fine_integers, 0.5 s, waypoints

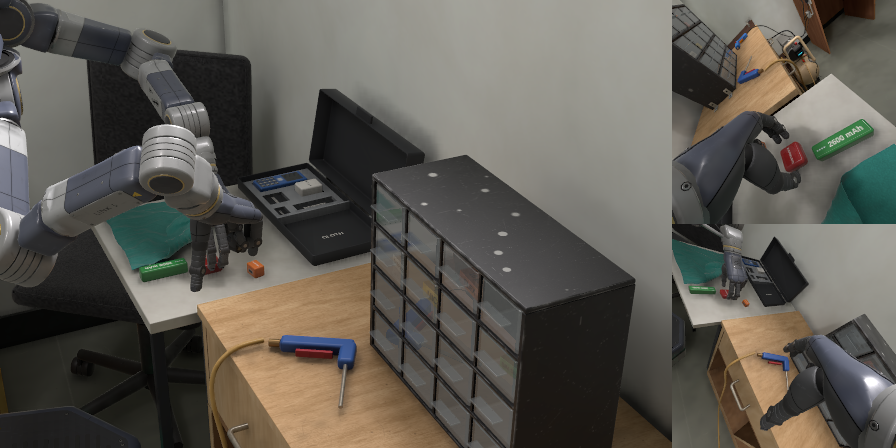R 407 -523 225, 0 0 -100, 67 74 0, 96, tips 15 -12 123, 23 106 124, 6 106 125, -10 40 66, -22 39 60. L 413 -120 13, 0 0 -100, -28 96 1, 54, tips 15 -12 124, 24 -80 125, 6 -81 126, -10 -40 66, -21 -39 59. Base. Camera 314 -1838 996, 17 86 -48, 98 -19 0
40709,-52263,22531,-11305,-29280,-3,9600,1507,-1230,12298,2325,10552,12429,615,10633,12532,-975,4000,6606,-2150,3935,5960,41250,-11957,1341,4380,-31090,-79,5358,1534,-1227,12443,2383,-8045,12528,581,-8124,12555,-997,-4032,6605,-2121,-3923,5928,0,0,0

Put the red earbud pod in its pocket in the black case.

40698,-52254,22517,-11304,-29282,7,9600,1492,-1200,12307,2261,10566,12424,545,10634,12532,-978,4004,6599,-2138,3941,5958,41184,-11948,189,4380,-31095,-60,3554,1547,-2089,12445,2383,-7026,12530,607,-7102,12555,-1000,-4032,6601,-2170,-3928,5858,3,-20,1
